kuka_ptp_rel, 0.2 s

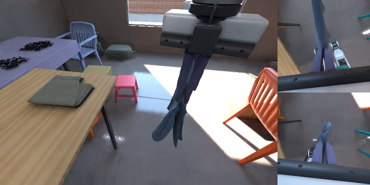R joints 125 4 -122 47 -47 96 48, 564 -91 309, 0 0 -100, -23 -97 0, 8. L joints 146 -1 -118 83 -29 79 51, 374 -47 311, 0 0 -100, -22 -98 0, 7. Torso joints 312. Base. Head 11 42. Camera 153 16 507, 73 14 -67, 19 -98 0

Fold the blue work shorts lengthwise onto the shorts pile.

R: GRIP(6.0)
L: GRIP(4.3)
SET_base({forward 42.2, left 0.0, turn_left -0.09})
